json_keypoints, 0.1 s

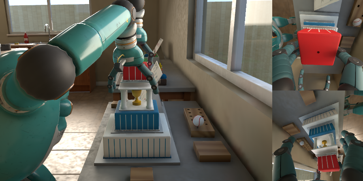R 406 -190 284, 14 33 -93, -92 40 0, 126, tips 0 -72 145, 12 71 147, -12 71 147. L 431 -10 320, -1 0 -100, 99 -13 -1, 85, tips 0 53 146, 12 -49 147, -12 -49 147. Base. Camera 342 -928 474, 10 96 -26, 99 -10 -2
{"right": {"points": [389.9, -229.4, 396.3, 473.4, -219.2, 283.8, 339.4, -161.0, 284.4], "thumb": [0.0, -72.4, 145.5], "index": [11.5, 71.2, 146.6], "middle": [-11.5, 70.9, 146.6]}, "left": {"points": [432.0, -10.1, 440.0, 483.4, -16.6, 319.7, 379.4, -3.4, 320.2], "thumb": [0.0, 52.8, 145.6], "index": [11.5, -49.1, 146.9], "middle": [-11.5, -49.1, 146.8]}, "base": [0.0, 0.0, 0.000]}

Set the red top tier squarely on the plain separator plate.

{"right": {"points": [389.7, -229.1, 396.4, 473.0, -218.7, 283.9, 339.5, -160.8, 284.6], "thumb": [0.0, -72.5, 145.1], "index": [11.5, 71.6, 146.8], "middle": [-11.5, 71.1, 146.9]}, "left": {"points": [432.1, -24.3, 442.1, 477.1, -29.1, 322.1, 387.7, -18.5, 322.0], "thumb": [0.0, 34.9, 145.3], "index": [11.5, -34.7, 146.6], "middle": [-11.5, -34.7, 146.5]}, "base": [-0.1, 0.1, 0.000]}
